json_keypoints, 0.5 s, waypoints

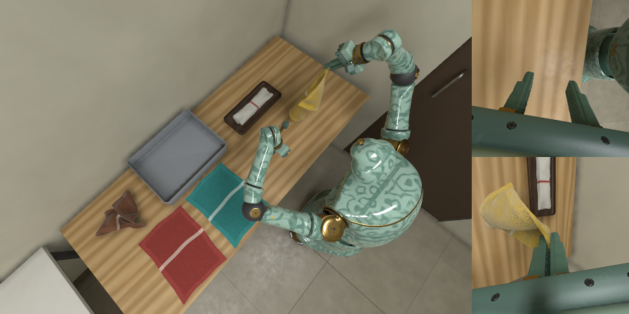R 578 -183 422, 58 15 -80, 77 23 60, 3. L 515 111 172, -20 -31 -93, -98 11 18, 46. Base. Camera 379 514 1180, 25 -22 -94, -72 -70 -2
{"right": {"points": [508.6, -201.1, 517.8, 569.1, -185.2, 414.7, 586.6, -179.9, 428.4]}, "left": {"points": [539.4, 147.5, 283.3, 482.7, 114.2, 177.6, 547.5, 107.0, 165.8]}, "base": [0.0, 0.0, 0.000]}

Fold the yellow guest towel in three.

{"right": {"points": [512.2, -191.8, 518.8, 568.5, -163.5, 416.2, 582.7, -155.9, 428.1]}, "left": {"points": [572.1, 138.7, 302.9, 499.6, 85.4, 215.8, 567.9, 69.5, 198.5]}, "base": [0.1, -0.4, 0.001]}
